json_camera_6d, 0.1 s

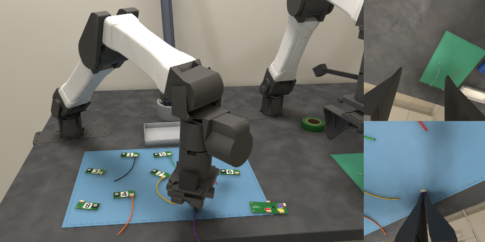R 31 162 684, -4 94 35, 96 13 -25, 4. L 351 22 753, 2 90 43, 95 -15 27, 75. Camera 461, 0 -90 -44
{"right": {"position": [0.031, 0.162, 0.684], "rotation": [0.282, -0.327, 0.902, 0.959, 0.135, -0.251], "gripper": 0.004}, "left": {"position": [0.351, 0.022, 0.753], "rotation": [-0.307, -0.404, 0.862, 0.952, -0.146, 0.271], "gripper": 0.075}}

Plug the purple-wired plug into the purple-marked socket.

{"right": {"position": [0.031, 0.159, 0.684], "rotation": [0.281, -0.329, 0.901, 0.959, 0.139, -0.248], "gripper": 0.000}, "left": {"position": [0.351, 0.022, 0.753], "rotation": [-0.307, -0.404, 0.862, 0.952, -0.146, 0.271], "gripper": 0.075}}
